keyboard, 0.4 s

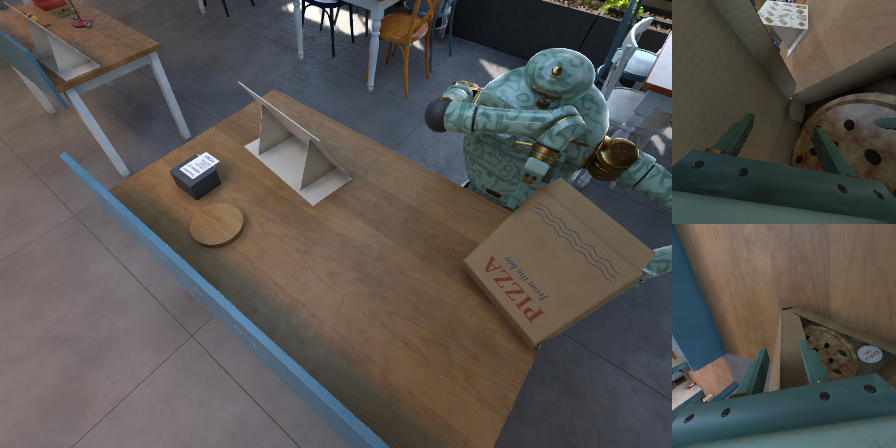R 469 693 589, -33 85 -41, 49 53 69, 43. L 549 813 477, -94 24 24, 30 92 26, 80. Base. Camera 924, 0 80 60, 100 0 0

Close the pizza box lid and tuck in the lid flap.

B -11 -2 0.0
